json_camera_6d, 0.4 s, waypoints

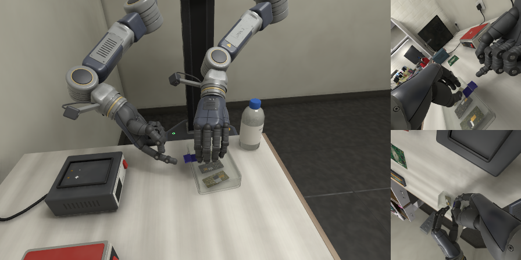R -53 12 504, 98 3 -19, 5 90 44, 0, tips 33 78 95, 28 110 122, 5 40 64, -10 37 59, -22 38 55. L 18 60 517, -2 96 27, 13 -27 95, 9, tips 15 -35 123, 21 -60 125, 4 -60 125, -12 -60 122, -28 -62 109. Camera 410, -3 -81 -59
{"right": {"position": [-0.053, 0.012, 0.504], "rotation": [-0.181, 0.441, -0.879, 0.054, 0.897, 0.439], "gripper": 0.000, "thumb": [0.033, 0.078, 0.095], "index": [0.028, 0.110, 0.122], "middle": [0.005, 0.040, 0.064], "ring": [-0.010, 0.037, 0.059], "little": [-0.022, 0.038, 0.055]}, "left": {"position": [0.018, 0.060, 0.517], "rotation": [-0.991, -0.052, 0.123, 0.133, -0.270, 0.954], "gripper": 0.009, "thumb": [0.015, -0.035, 0.123], "index": [0.021, -0.060, 0.125], "middle": [0.004, -0.060, 0.125], "ring": [-0.012, -0.060, 0.122], "little": [-0.028, -0.062, 0.109]}}

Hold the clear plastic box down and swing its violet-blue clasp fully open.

{"right": {"position": [-0.066, -0.011, 0.496], "rotation": [-0.181, 0.443, -0.878, 0.054, 0.896, 0.440], "gripper": 0.000, "thumb": [0.033, 0.078, 0.094], "index": [0.028, 0.110, 0.122], "middle": [0.005, 0.040, 0.064], "ring": [-0.010, 0.038, 0.058], "little": [-0.022, 0.037, 0.055]}, "left": {"position": [0.012, 0.042, 0.508], "rotation": [-0.991, -0.056, 0.125, 0.136, -0.280, 0.950], "gripper": 0.096, "thumb": [0.024, 0.033, 0.113], "index": [0.021, -0.094, 0.126], "middle": [0.004, -0.090, 0.125], "ring": [-0.013, -0.090, 0.123], "little": [-0.028, -0.094, 0.108]}}
